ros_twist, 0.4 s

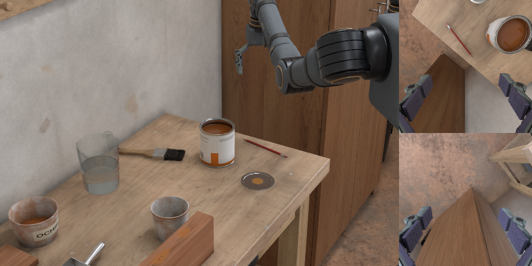R 641 -217 260, 0 0 -100, 0 100 0, 106. L 642 218 260, 2 1 -100, 2 100 1, 106. Camera -1115 767 1062, 86 -18 -48, -21 -98 -2

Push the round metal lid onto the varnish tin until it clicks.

right_twist: {linear: {x: 0.000, y: 0.000, z: 0.000}, angular: {x: 0.00, y: 0.00, z: 0.00}}
right_gripper: {position: 0.106}
left_twist: {linear: {x: -0.020, y: 0.038, z: -0.019}, angular: {x: 0.30, y: -0.27, z: -0.88}}
left_gripper: {position: 0.106}
